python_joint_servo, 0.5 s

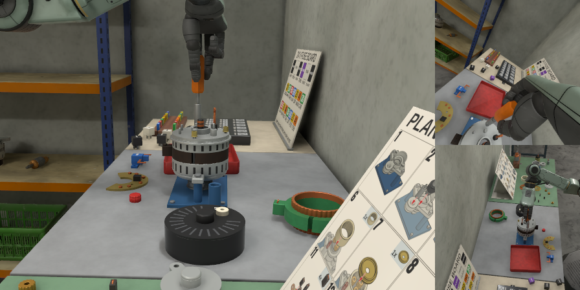R joints 26 26 88 37 -103 -66, 622 -130 256, 0 0 -100, 61 79 0, 34, tips 20 29 149, 31 83 150, 8 81 149, -13 49 72. Torso joints 817. Base. Camera 238 -950 323, 45 86 -25, 89 -46 2
arm.servo_j([0.461, 0.448, 1.541, 0.650, -1.789, -1.159])
arm.gripper.move(0.034)
arm.move_thumb(0.020, 0.029, 0.149)
arm.move_index(0.031, 0.083, 0.150)
arm.move_middle(0.008, 0.081, 0.149)
arm.move_ring(-0.013, 0.049, 0.072)
torso.move(0.817)
base.move(0.000, 0.000, 0.000)

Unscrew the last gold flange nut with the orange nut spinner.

arm.servo_j([0.365, 0.246, 1.854, 0.272, -1.508, -0.399])
arm.gripper.move(0.035)
arm.move_thumb(0.019, 0.030, 0.149)
arm.move_index(0.031, 0.082, 0.150)
arm.move_middle(0.009, 0.083, 0.150)
arm.move_ring(-0.013, 0.048, 0.080)
